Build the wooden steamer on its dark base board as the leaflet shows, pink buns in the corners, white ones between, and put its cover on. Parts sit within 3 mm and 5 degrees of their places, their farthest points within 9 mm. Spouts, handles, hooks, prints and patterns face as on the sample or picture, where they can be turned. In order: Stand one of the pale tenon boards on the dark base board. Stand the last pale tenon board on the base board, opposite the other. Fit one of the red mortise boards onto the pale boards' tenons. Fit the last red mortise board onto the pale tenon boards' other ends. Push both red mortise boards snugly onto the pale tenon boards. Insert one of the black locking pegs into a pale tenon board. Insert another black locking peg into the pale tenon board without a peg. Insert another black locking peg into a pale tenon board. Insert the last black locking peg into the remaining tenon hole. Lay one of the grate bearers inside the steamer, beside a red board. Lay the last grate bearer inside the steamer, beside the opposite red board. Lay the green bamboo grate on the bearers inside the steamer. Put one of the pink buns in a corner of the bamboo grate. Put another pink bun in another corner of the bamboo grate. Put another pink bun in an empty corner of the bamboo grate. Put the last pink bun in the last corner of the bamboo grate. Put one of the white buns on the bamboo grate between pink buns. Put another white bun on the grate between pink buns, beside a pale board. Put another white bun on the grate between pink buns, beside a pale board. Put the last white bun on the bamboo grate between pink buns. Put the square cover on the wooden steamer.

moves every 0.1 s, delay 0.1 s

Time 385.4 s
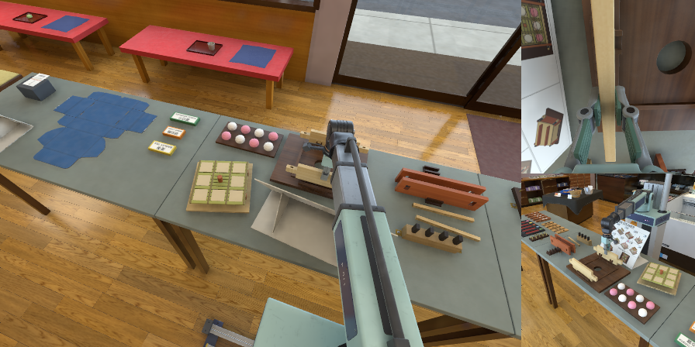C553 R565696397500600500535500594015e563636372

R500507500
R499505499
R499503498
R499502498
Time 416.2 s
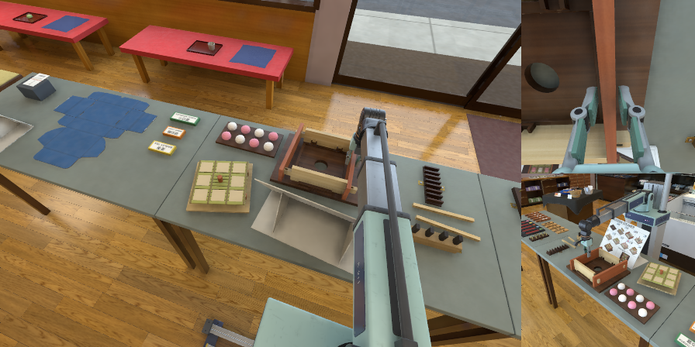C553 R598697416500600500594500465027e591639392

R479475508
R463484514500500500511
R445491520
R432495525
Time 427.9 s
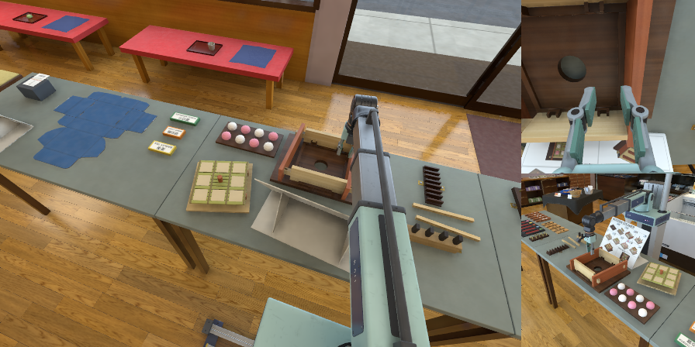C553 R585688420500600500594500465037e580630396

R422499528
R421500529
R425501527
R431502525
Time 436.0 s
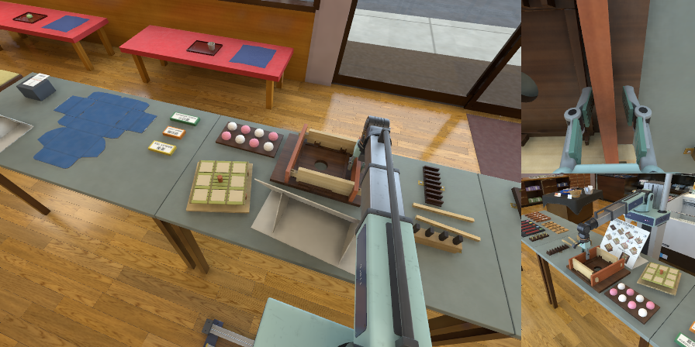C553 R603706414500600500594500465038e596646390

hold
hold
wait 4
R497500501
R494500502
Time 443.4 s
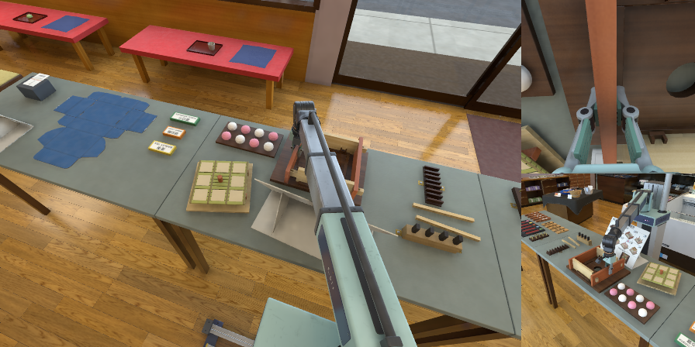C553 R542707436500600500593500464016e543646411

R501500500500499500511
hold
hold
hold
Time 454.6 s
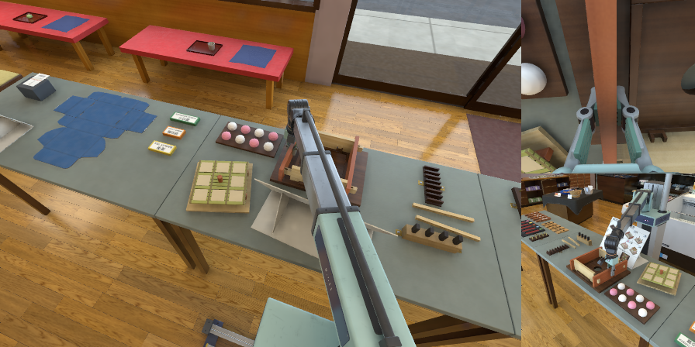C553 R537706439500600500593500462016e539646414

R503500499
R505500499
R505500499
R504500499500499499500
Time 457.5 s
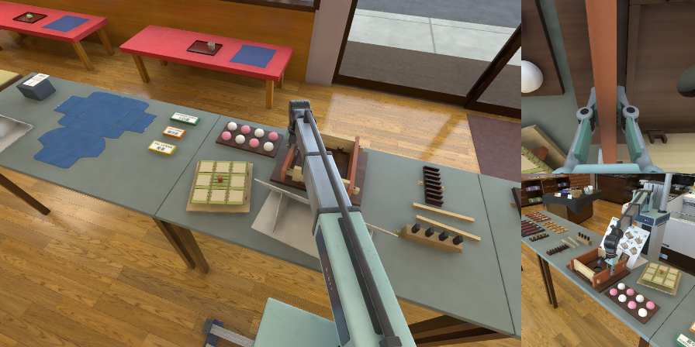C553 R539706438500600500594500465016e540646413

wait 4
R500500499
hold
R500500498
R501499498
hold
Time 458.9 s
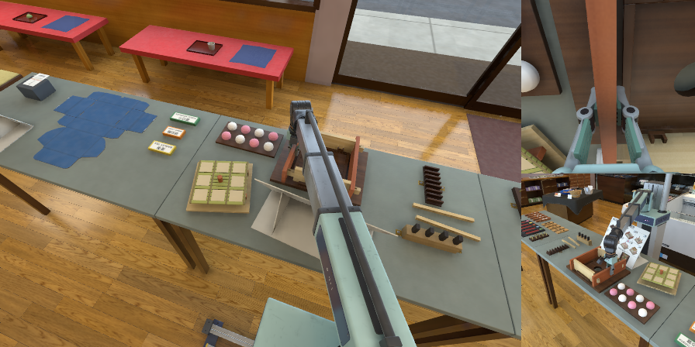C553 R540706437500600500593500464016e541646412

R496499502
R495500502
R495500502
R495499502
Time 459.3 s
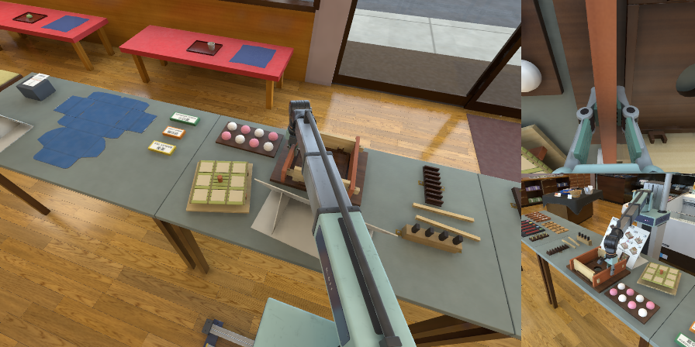C553 R538706438500600500594500465016e540646413

hold
R498499501
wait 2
R500500500
R500501500
hold
R501501500
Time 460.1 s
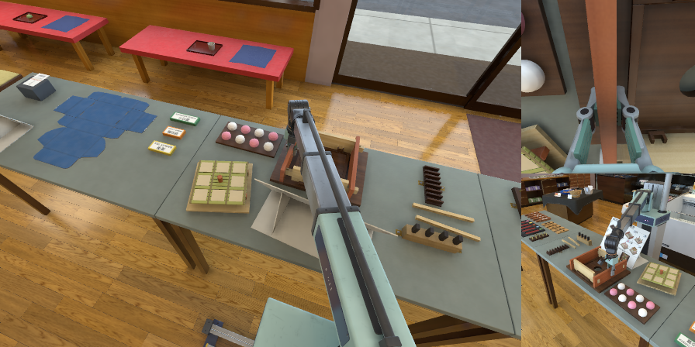C553 R538706438500600500594500465016e539646413

R502501499
R503501499
R505501498
R506501498
hold
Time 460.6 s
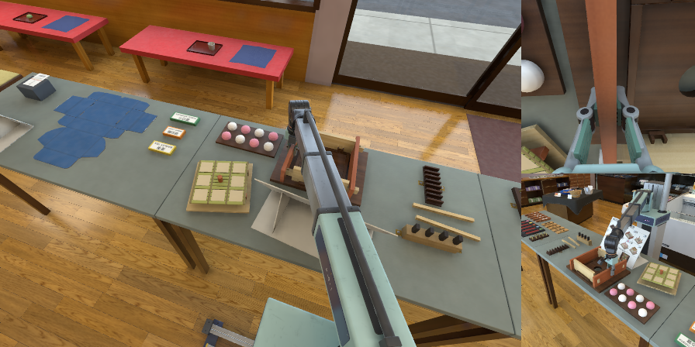C553 R538707438500600500594500465016e540646413

hold
hold
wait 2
R501500500500500500511
hold
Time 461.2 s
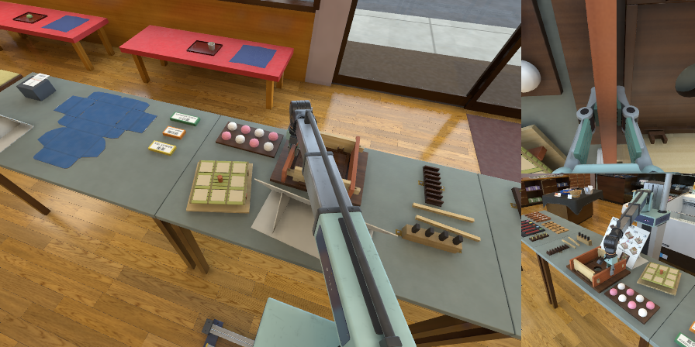C553 R539707438500600500594500465016e541646413

hold
hold
R499498500
R500493500
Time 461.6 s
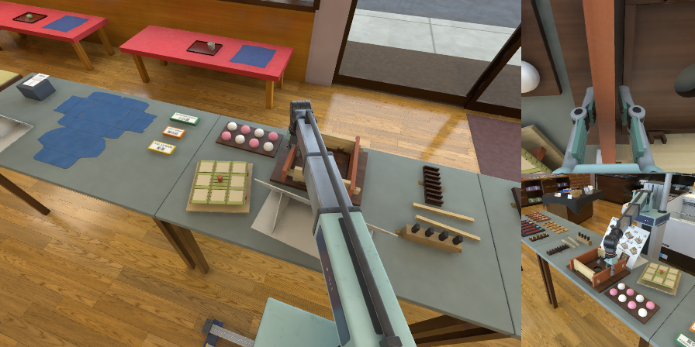C553 R539707437500600500594500465027e541646412

R500484500
R500470500
R500458499
R500457496
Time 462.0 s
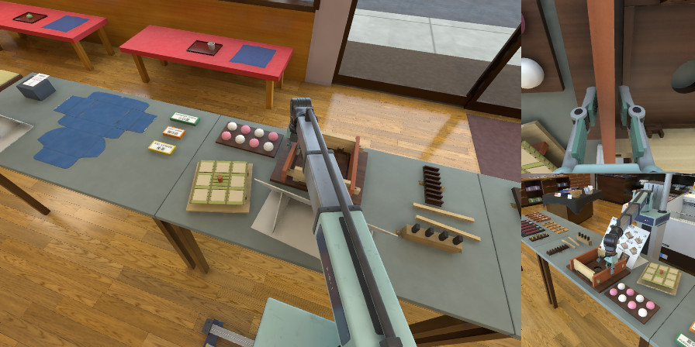C553 R539702437500600500594500465027e541643412

R500464489
R500476473
R500487456500500500540
R499497443500500500540
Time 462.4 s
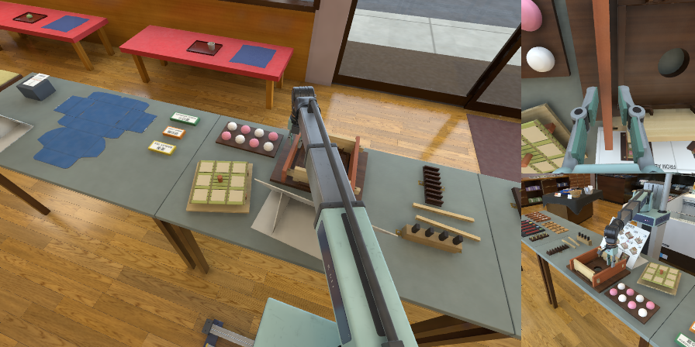C553 R539690434500600500594500465027e541632409

R499505440500500500540
R499512453500500500540
R500514469500500500540
R500512485499500500527
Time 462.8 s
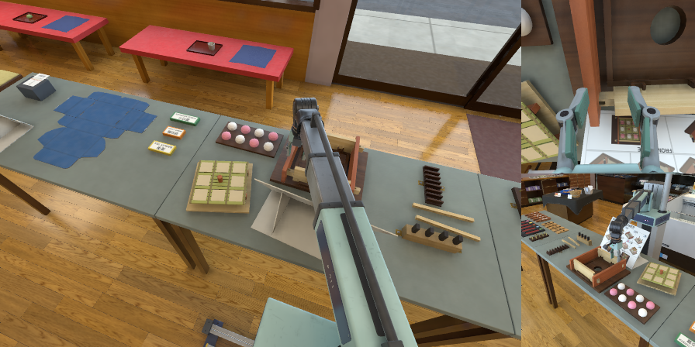C553 R539690416500600501594501465063e541632391

hold
hold
hold
hold
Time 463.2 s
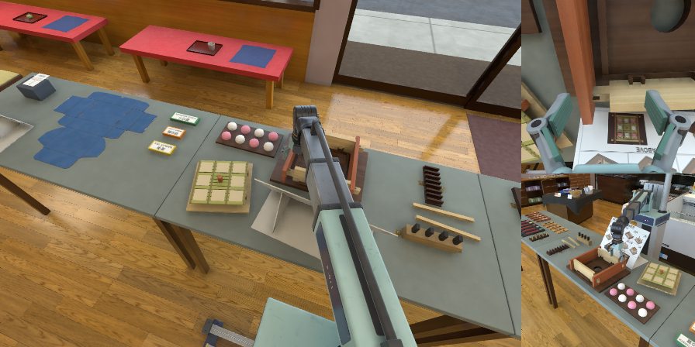C553 R539693413500600500594500465090e541634388

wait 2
R500501500
R500503500501499501500
R500506500
R501508500
R501513500501500501500
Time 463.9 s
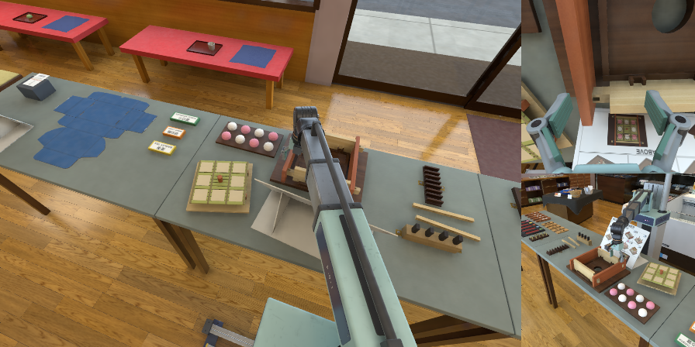C553 R539694413499600500594501465090e541635388

R500518500
R500523500
R500526500
R500526500
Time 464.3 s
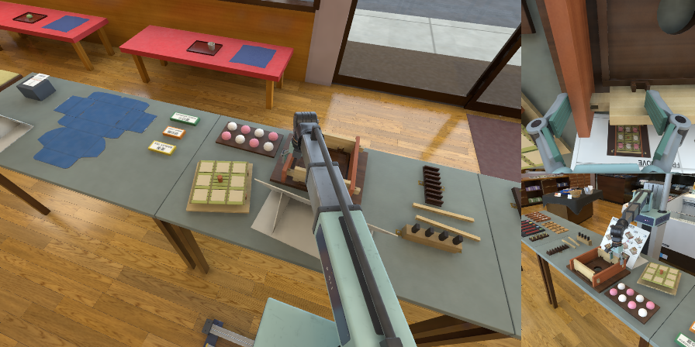C553 R539701413498600501594502465090e541641387

R500525500
R500520500
R500514500
R500509500
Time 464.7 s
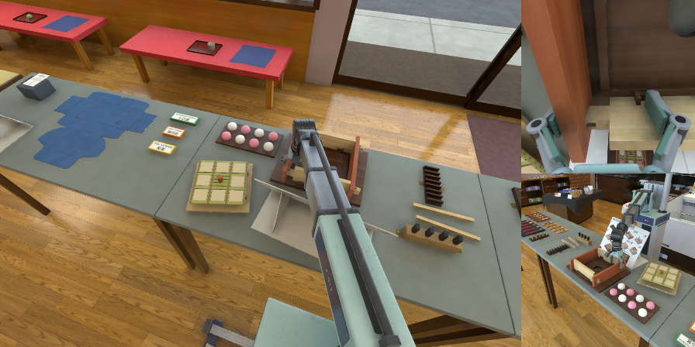C553 R539708413498600501594502465090e541646387

R500507500
hold
hold
hold
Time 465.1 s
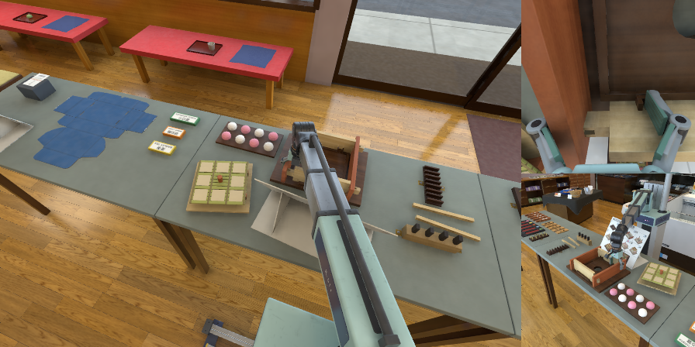C553 R539710413498600501594502465090e541649387

R500500500500500500488
hold
hold
hold
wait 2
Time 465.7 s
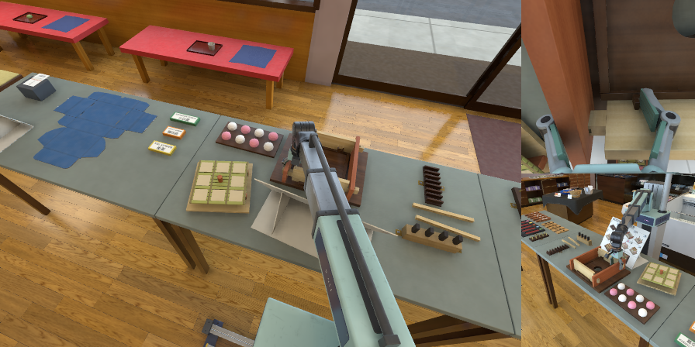C553 R539710413498600501594502465079e541649388

R501501500
hold
R501500500
hold
hold
R500500500
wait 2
R500499500499500500493
R500498500499500499486
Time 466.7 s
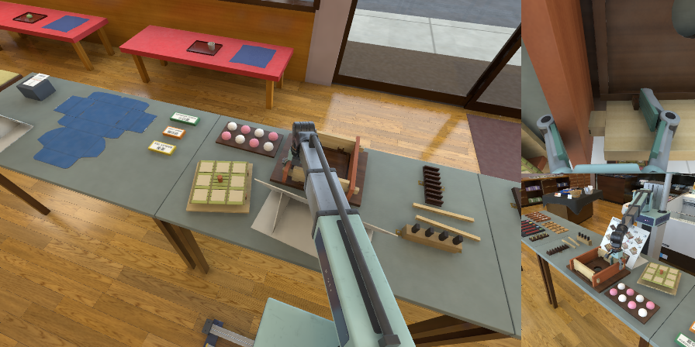C553 R539710413498600501594502465078e541649387

R500497500
R500498500500500499488
R500497500500500499500
R500497500
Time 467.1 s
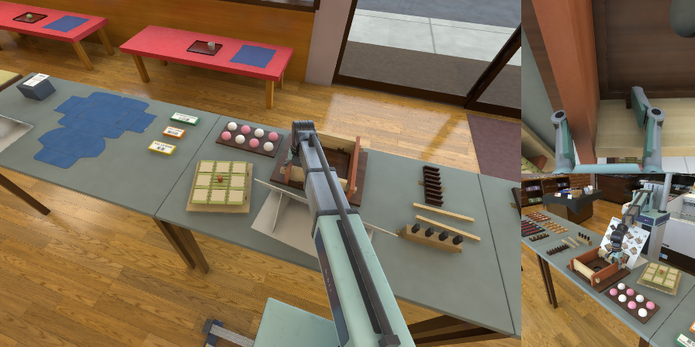C553 R539709413499600500594501465058e541648388

hold
hold
R500499500499500500507
hold
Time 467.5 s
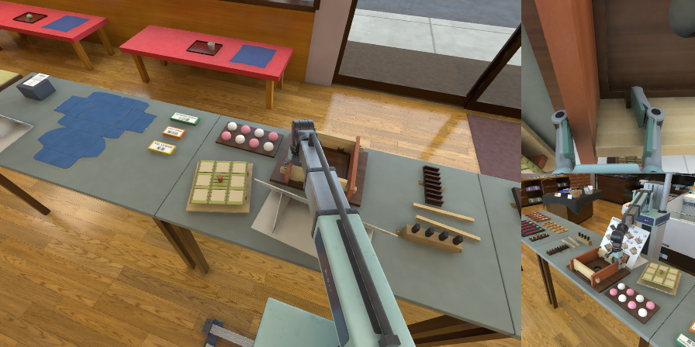C553 R539708413500600501594501465058e541647388

hold
R500499500500500499500
hold
hold
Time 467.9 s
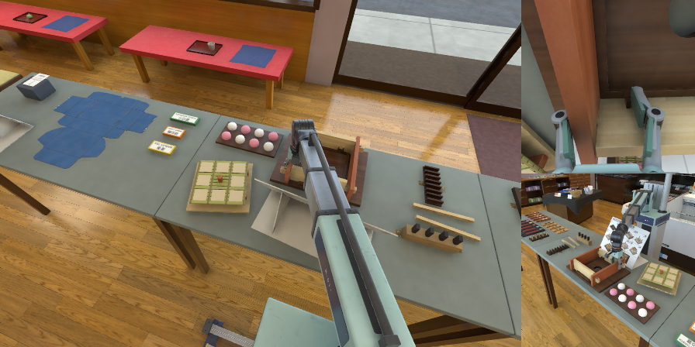C553 R539708413500600500594500465058e541647388

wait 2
R500501500
R500501500500500500510
R500501500500500500503
hold
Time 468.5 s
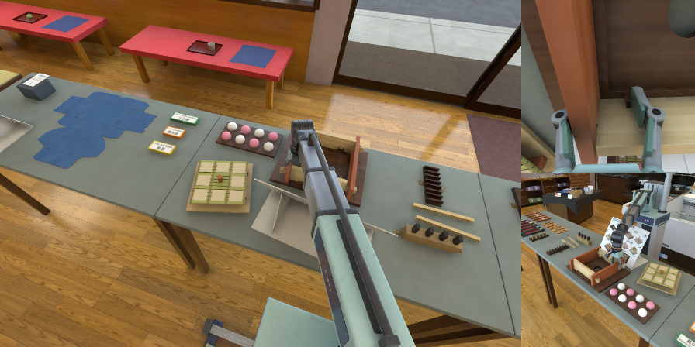C553 R539709413500600500594500465064e540647388

R501494499
R500486499
R500470500
R500458500
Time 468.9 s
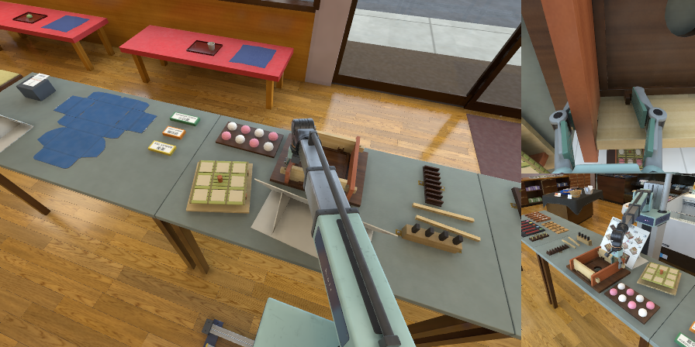C553 R539706413500600500594500465061e541646388

R501453500
R504457500
R515467500
R530478502
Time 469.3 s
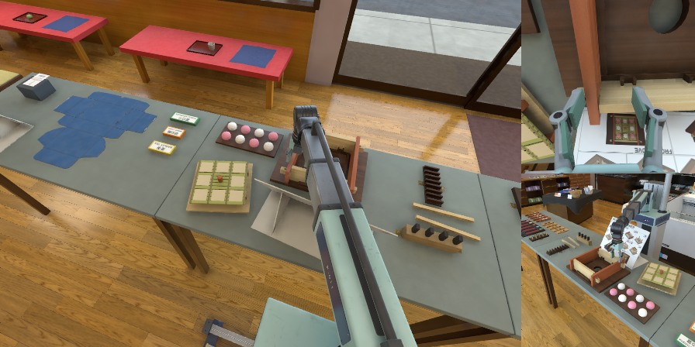C553 R540692413500600500594500465061e541635388

R550487502
R567493503500500500477
R577496503
R582498504
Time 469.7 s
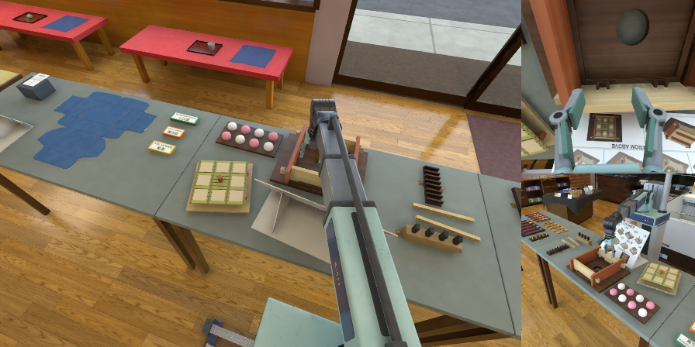C553 R559687413500600500594500465058e558629388

R584500504
R583501504
R577503503
R568504502
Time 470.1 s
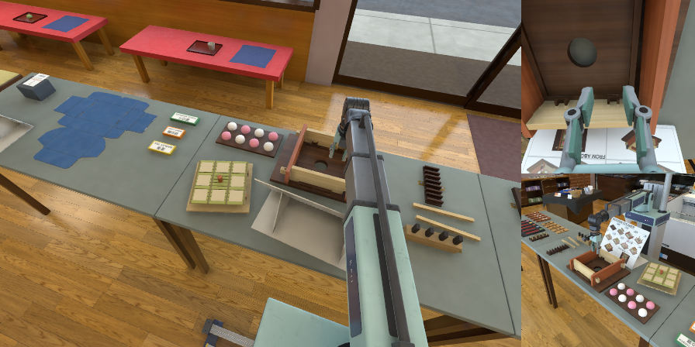C553 R583687414500600500594500465038e575629390

R551506502
R534507501
R518505501
hold
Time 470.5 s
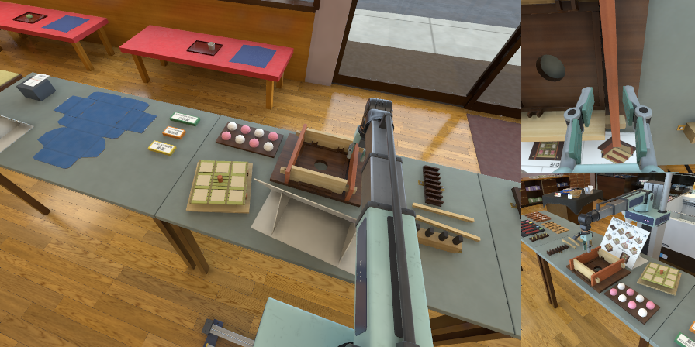C553 R599689415500600500594500465038e592631391

hold
hold
hold
R499505500
R499511500
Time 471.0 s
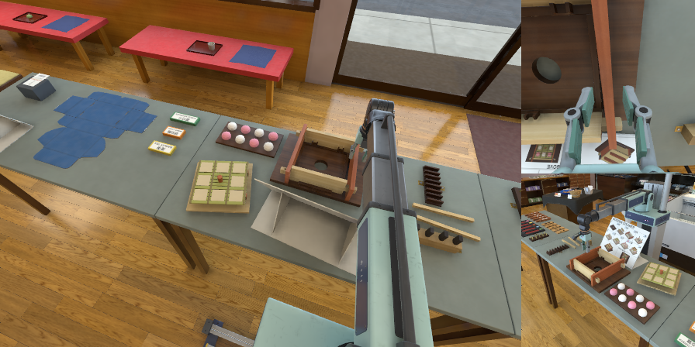C553 R600690415500600500594500465038e593631391

R499522500
R500531500
R500536500
R500536500
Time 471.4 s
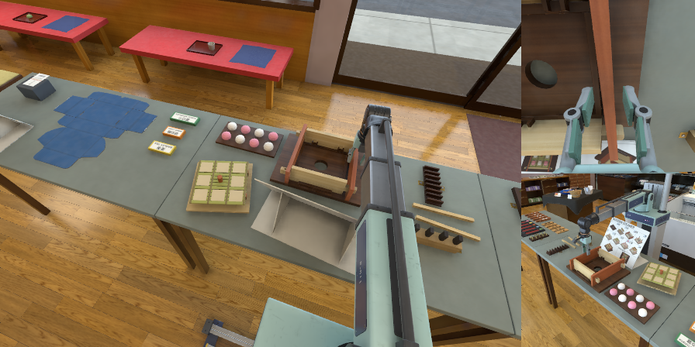C553 R600697415500600500594500465038e593636391

R500529500
R500521500
hold
R500505500
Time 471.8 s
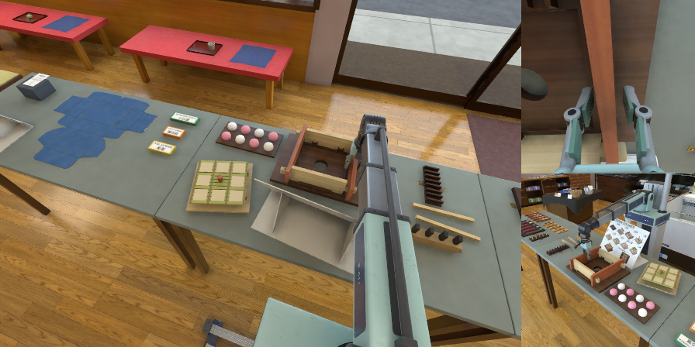C553 R600706415500600500594500465038e593645391

hold
R500500500500500500462
hold
R500500500
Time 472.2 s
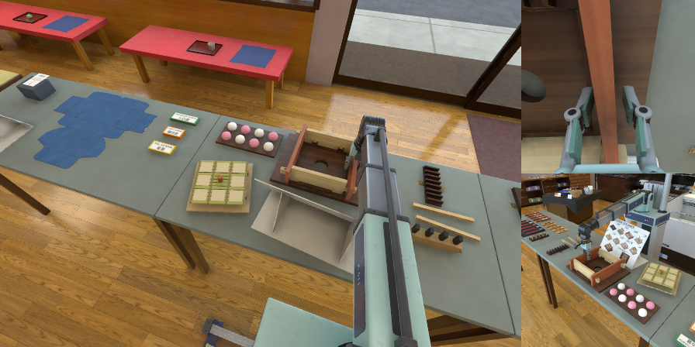C553 R600707415500600500594500465032e593646391

hold
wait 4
R498500501
R495500502
R493500502
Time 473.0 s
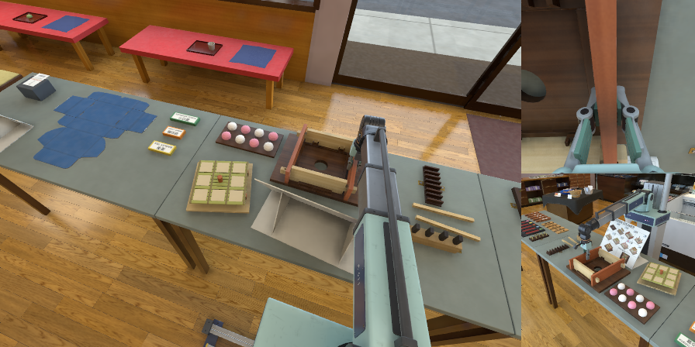C553 R600707415500600500594500465016e593646391

R493500503
R495500502
hold
hold
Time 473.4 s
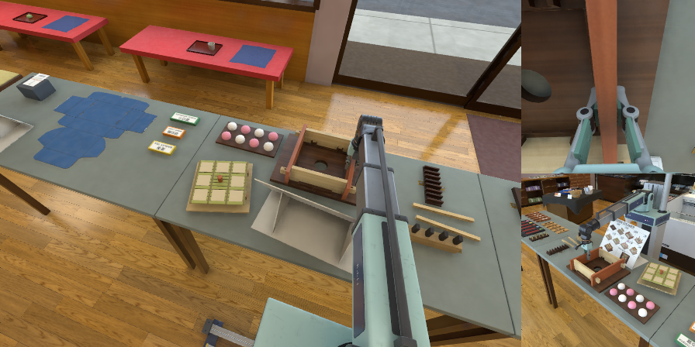C553 R598707416500600500594500465016e591646392

hold
R499500500500500500511
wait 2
R500500500
R501499500
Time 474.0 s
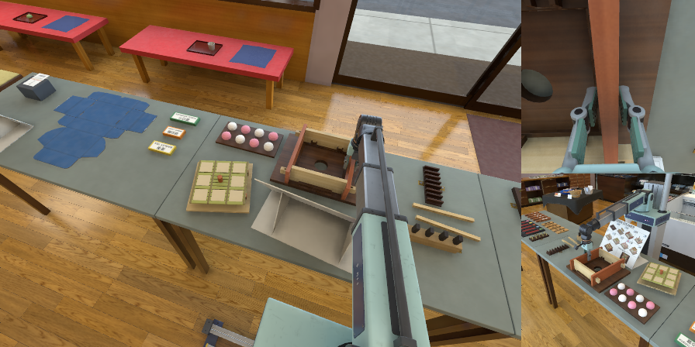C553 R598707416500600500594500465027e591646392

R501493500
R500484500
R500468500
R501456498
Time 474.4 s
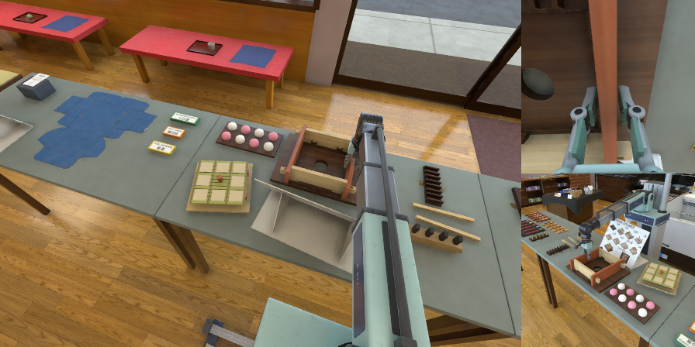C553 R598704416500600500594500465027e591644392

R506455490500498500500
R512461479500495500500
R523473462500484500500
R533484447500472500500
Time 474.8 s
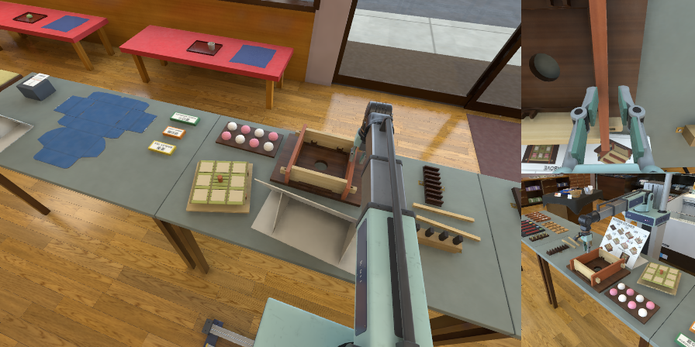C553 R600690412500600500595500468027e592633389

R539493437500460500500
R541499433500453500511
R541503433500449500500
R541505433499447500500
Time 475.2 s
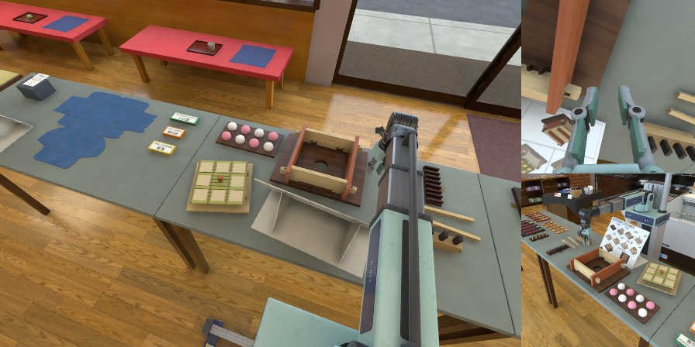C553 R612687392500600501599500511028e601629372

R541505433499447499500
R541505433499447499500
R541506433500447499500
R541507433500448500500
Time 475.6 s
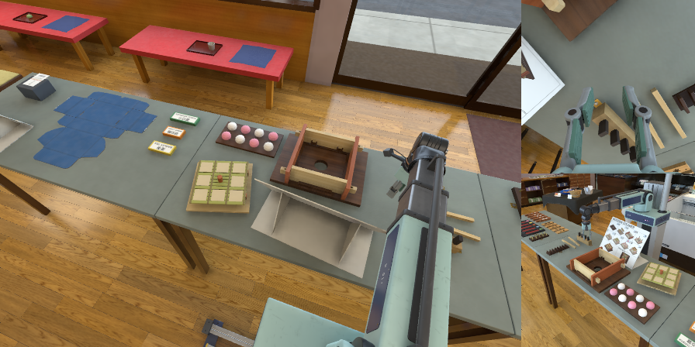C553 R625689370500600500577500564038e612630351

R540508435500456500500
R536509440499466500500
R528510454499478499500
R519511469
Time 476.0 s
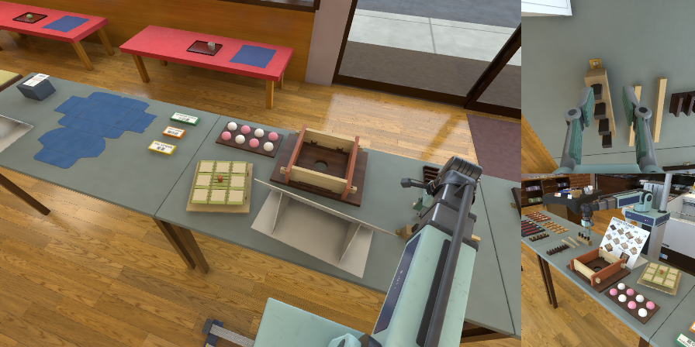C553 R638692350499600500539500592038e622632332

R510508484
hold
hold
R501500499500500500500
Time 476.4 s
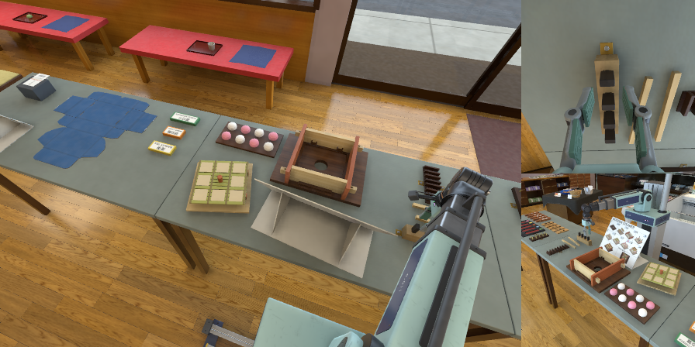C553 R641694344500600500533500595038e625634325

hold
R500500500
R500503500
R500509500
R501517499
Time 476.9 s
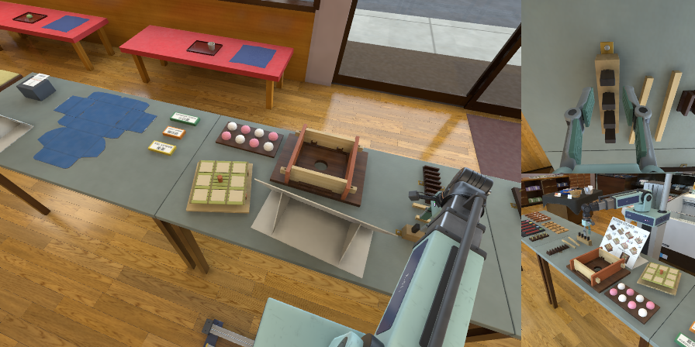C553 R641694344500600500533500595038e625635325

R501527500
R501529500
R500526500
R500517500
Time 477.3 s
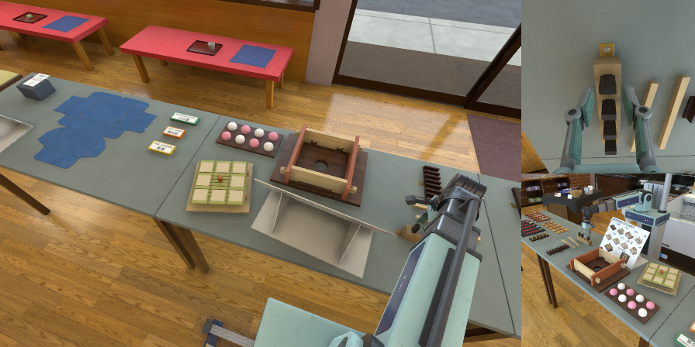C553 R642701344500600500533500594038e625641325

hold
hold
hold
R500500500500500500462
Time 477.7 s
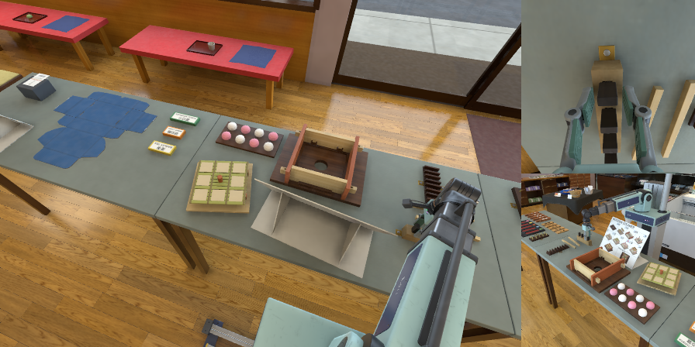C553 R642706344500600500533500594038e626644325

hold
hold
hold
hold
